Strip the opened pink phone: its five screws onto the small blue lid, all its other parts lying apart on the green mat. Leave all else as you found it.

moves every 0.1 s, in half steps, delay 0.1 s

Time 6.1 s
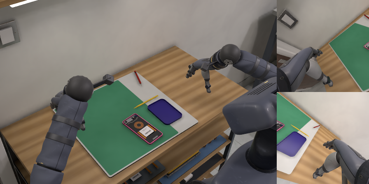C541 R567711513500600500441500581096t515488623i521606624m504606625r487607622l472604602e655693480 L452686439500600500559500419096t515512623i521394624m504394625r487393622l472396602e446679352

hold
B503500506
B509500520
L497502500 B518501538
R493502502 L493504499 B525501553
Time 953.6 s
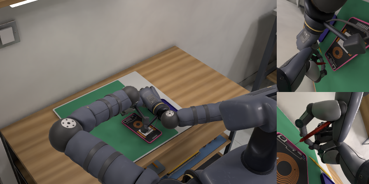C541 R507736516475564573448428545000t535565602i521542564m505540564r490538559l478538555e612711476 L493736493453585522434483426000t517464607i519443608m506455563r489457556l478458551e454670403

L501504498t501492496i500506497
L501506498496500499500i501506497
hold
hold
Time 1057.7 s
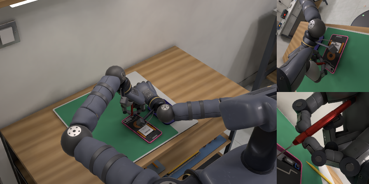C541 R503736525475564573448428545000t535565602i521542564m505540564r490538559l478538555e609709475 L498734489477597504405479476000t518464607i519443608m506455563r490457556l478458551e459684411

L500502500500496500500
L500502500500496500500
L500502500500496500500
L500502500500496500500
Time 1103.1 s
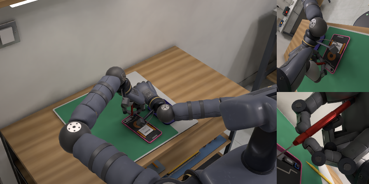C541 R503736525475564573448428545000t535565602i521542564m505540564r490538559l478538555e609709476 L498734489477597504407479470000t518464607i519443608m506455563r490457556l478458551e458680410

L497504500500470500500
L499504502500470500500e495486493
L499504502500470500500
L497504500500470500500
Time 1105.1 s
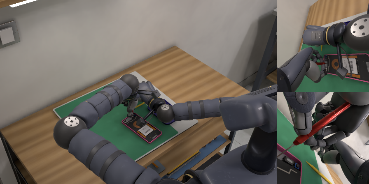C541 R503736524475564573448428545000t535565602i521542564m505540564r490538559l478538555e609709476 L498734488486597481483479404000t518464607i519443608m506455563r490457556l478458551e457671407

hold
hold
L500504500500494500500
L500504500500490500500
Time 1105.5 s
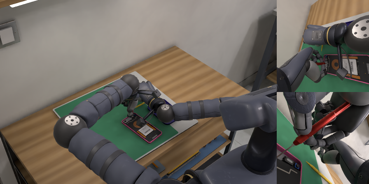C541 R503736524475564573448428545000t535565602i521542564m505540564r490538559l478538555e609709476 L498734488487597481484479403000t518464607i519443608m506455563r490457556l478458551e457670407

L500504500499486502500
L498504499499480502500
L498504499500476500500
L498504499500472500500
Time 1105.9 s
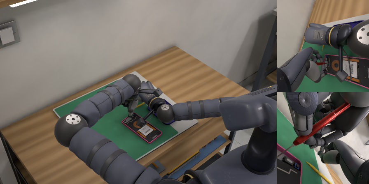C541 R503736525475564573448428545000t535565602i521542564m505540564r490538559l478538555e609709476 L498734488489597480495479402000t518464607i519443608m506455563r490457556l478458551e457669408

L500504497500470500500
L501504498500470500500
L500504500499468502500
L500504500499468502500e513490513
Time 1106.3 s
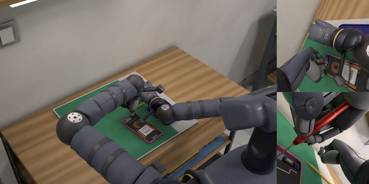C541 R503736525475564573448428545000t535565602i521542564m505540564r490538559l478538555e609709476 L498734487494597478516479403000t518464607i519443608m506455563r490457556l478458551e458669409

L501504498500470500500
L498504499500470500500
L498504499500470500500
L501504498499470502500
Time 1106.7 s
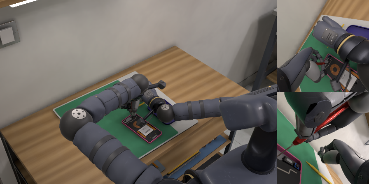C541 R503736525475564573448428545000t535565602i521542564m505540564r490538559l478538555e609709476 L498734487499597477538479410000t517464607i519443608m506455563r490457556l478458551e461667411

L501504498499470502500
L500504500500468500500
L501504498500468500500
L500504497500470500500e512494510
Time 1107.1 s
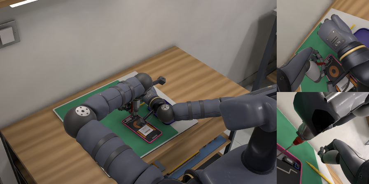C541 R503736525475564573448428545000t535565602i521542564m505540564r490538559l478538555e609709476 L498734487504597478557479421000t517464607i519443608m506455563r490457556l478458551e463667414

L500504500498470499500
L501504498497470500500
L501504498499470502500
L501504498500470500500
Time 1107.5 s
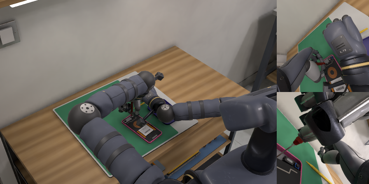C541 R503736525475564573448428545000t535565602i521542564m505540564r490538559l478538555e609709476 L498734487509597479574479436000t517464607i519443608m506455563r490457556l478458551e466666416

L501504498500470500500
L501504498500468500500
L501504498498468499500
L501504498498470499500
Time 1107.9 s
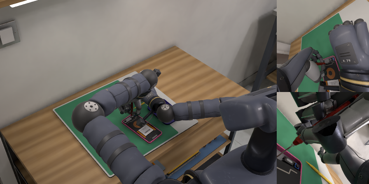C541 R503736525475564573448428545000t535565602i521542564m505540564r490538559l478538555e609709476 L499734487513597482586480454000t517464607i519443608m506455563r490457556l478458551e468667419

L501504498500470500500e515496513
L501504498499470502500
L501504498497470500500
L501504498498470499500
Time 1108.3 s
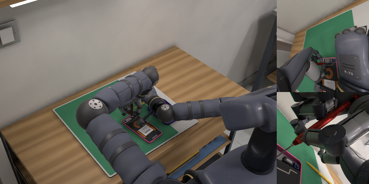C541 R503736525475564573448428545000t535565602i521542564m505540564r490538559l478538555e609709476 L499734487517597485595479475000t517464607i519443608m506455563r490457556l478458551e471667421

L501504498500470500500
L501504498500468500500
L501504498500468500500
L501504498500470500500t502491495i501505498
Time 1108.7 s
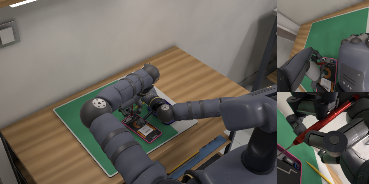C541 R503736525475564573448428545000t535565602i521542564m505540564r490538559l478538555e609709476 L499734487520597489598479497000t517464607i519443608m506455563r490457556l478458551e473668423

L501504498498470499500
L501504498498470499500
L502504501500476500500
L500504500499484502500
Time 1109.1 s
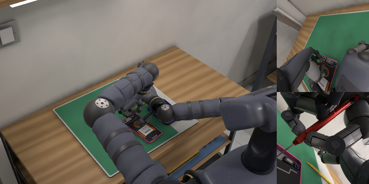C541 R503736525475564573448428545000t535565602i521542564m505540564r490538559l478538555e609709476 L500734487523597494596479519000t518464607i519443608m506455563r490457556l478458551e475670425

hold
L500504500498498499500
hold
hold
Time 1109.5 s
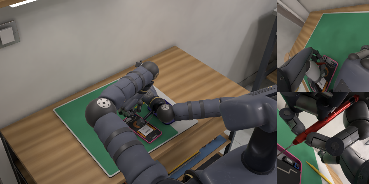C541 R503736525475564573448428545000t535565602i521542564m505540564r490538559l478538555e609709476 L500734487523597496594479526000t518464607i519443608m506455563r490457556l478458551e476670425

L500504500500500500500
hold
L500500500
L500498500500502500500
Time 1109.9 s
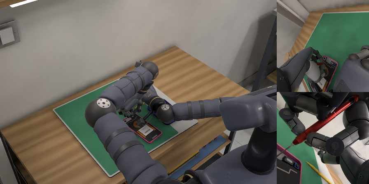C541 R503736525475564573448428545000t535565602i521542564m505540564r490538559l478538555e609709476 L500734487523597496594479526000t518464607i519443608m506455563r490457556l478458551e476670425

L500496500500514500500
L498494499500530500500e491488492
L497494500500552500500
L497494500500570500500
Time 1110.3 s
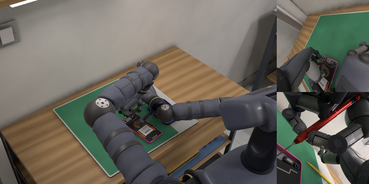C541 R503736525475564573448428545000t535565602i521542564m505540564r490538559l478538555e609709476 L499734487522597493597479515000t518464607i519443608m506455563r490457556l478458551e475669424

L496496502500586500500e467482470
L497498503500594500500
L499498502500598500500
L499500502500598500500e459498461
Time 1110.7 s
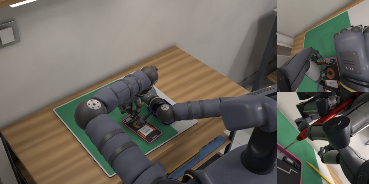C541 R503736525475564573448428545000t535565602i521542564m505540564r490538559l478538555e609709476 L498733487514597481588479457000t518464607i519443608m506455563r490457556l478458551e469666419

L500500503500598500500
L500500503500598500500
L500500503500598500500e467512465
L500500503501598498500
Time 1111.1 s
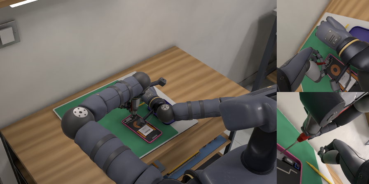C541 R503736525475564573448428545000t535565602i521542564m505540564r490538559l478538555e609709476 L498733487497597476535479409000t518464607i519443608m506455563r490457556l478458551e461667411

L500500503501598498500
L500500503500598500500
L503500503500598500500e492524494
L504500501500598500500
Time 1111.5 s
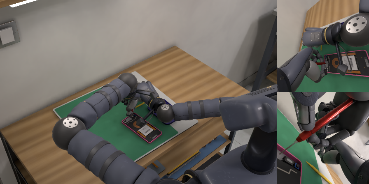C541 R503736525475564573448428545000t535565602i521542564m505540564r490538559l478538555e609709476 L497733488483597484464479409000t518464607i519443608m506455563r490457556l478458551e456672406

L504500501500598500500
L503502500500598500500
L503502500500588500500e521520525
L503502500500574500500
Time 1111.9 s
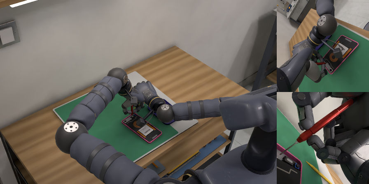C541 R503736525475564573448428545000t535565602i521542564m505540564r490538559l478538555e609709476 L498733489477597500413479456000t518464607i519443608m506455563r490457556l478458551e457678408

L503502500500554500500
L501502498500536500500
L500500500
L500502500502500501500
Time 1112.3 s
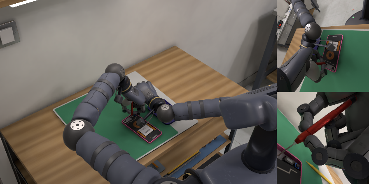C541 R503736525475564573448428545000t535565602i521542564m505540564r490538559l478538555e608708476 L499733489479597510402479497000t518464607i519443608m506455563r490457556l478458551e461680413

L498502499502492501500
L498502499500490500500
L500502500500488500500
L500502500500488500500
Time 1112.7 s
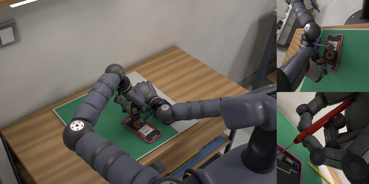C541 R503736525475564573448428545000t535565602i521542564m505540564r490538559l478538555e608708476 L498734489479597509402479494000t518464607i519443608m506455563r490457556l478458551e461681412

L500500500500488500500
L500502500500486500500e495492496
L500502500500488500500
L500502500500490500500
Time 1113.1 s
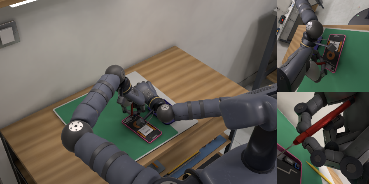C541 R503736525475564573448428545000t535565602i521542564m505540564r490538559l478538555e608708476 L498734489478597507403479484000t518464607i519443608m506455563r490457556l478458551e460680411

hold
L500502500500498500500
hold
Lt500492495
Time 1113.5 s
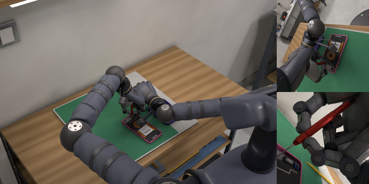C541 R503736525475564573448428545000t535565602i521542564m505540564r490538559l478538555e608708476 L498734489478597506404479480000t518464607i519443608m506455563r490457556l478458551e459679411

hold
hold
hold
L500502500500496500500
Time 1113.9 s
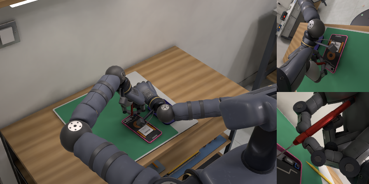C541 R503736525475564573448428545000t535565602i521542564m505540564r490538559l478538555e608708476 L498734489478597506404479479000t518464606i519443608m506455563r490457556l478458551e459679411

L500504500500490500500
L499504502500486500500
L497504500500480500500
L498504499500476500500
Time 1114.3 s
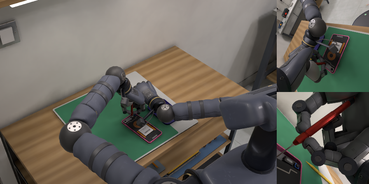C541 R503736525475564573448428545000t535565602i521542564m505540564r490538559l478538555e609708476 L498734489477597505406479473000t518464606i519443608m506455563r490457556l478458551e459679410

L497504500500472500500
L497504500499470502500
L499504502499470502500
L500504500500470500500e495488493
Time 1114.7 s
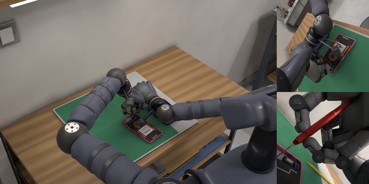C541 R503736525475564573448428545000t535565602i521542564m505540564r490538559l478538555e609708476 L498734489477597500413479455000t518464606i519443608m506455563r490457556l478458551e457678408

L497504500500468500500
L497504500500470500500
L498504499500470500500
L498504499500470500500
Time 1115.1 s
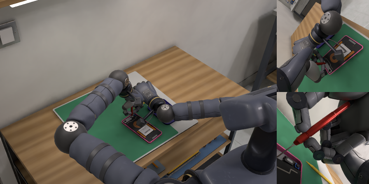C541 R503736524475564573448428545000t535565602i521542564m505540564r490538559l478538555e609709476 L498734489477597494426479436000t518464606i519443608m506455563r490457556l478458551e456676407

L498504499500470500500
L498504499500468500500e498488496
L498504499500468500500
L498504499499470502500
